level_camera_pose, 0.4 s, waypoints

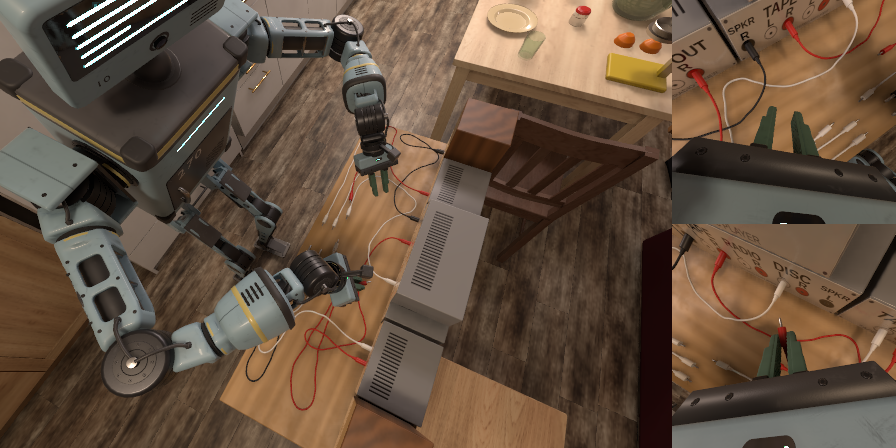R 39 757 200, 47 87 13, 27 -1 -96, 10. L 113 757 481, 19 86 -47, -93 1 -36, 22. Base. Camera 844, -2 90 44, 100 2 0
R510689300547587513527499404010 L528689370519586453407501464022 B500500500

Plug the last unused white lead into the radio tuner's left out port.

R516693302548587487476499403000 L511694366495586450401501512022
